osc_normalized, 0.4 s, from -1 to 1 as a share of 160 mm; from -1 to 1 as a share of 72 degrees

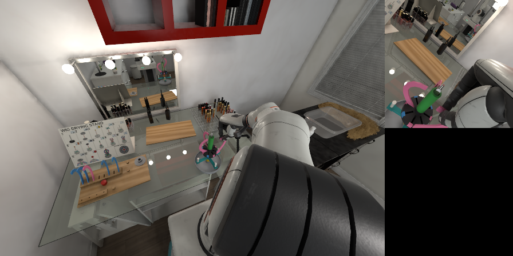R 411 -197 343, 9 3 -100, 98 16 9, 0, tips 22 57 176, 23 76 178, 9 64 89, -15 61 79, -31 60 72. Base. Camera 17 128 873, 68 -25 -69, -34 -94 0

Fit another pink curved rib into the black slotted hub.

[0.375, -0.154, -0.045, 0.003, 0.002, -0.035, 1.00, 0.000, 0.000, 0.000, 0.000, 0.000, 0.000, 0.000, 0.000, 0.000, 0.000, 0.000, 0.000, 0.000, 0.000, 0.000, 0.000, 0.000, 0.000]
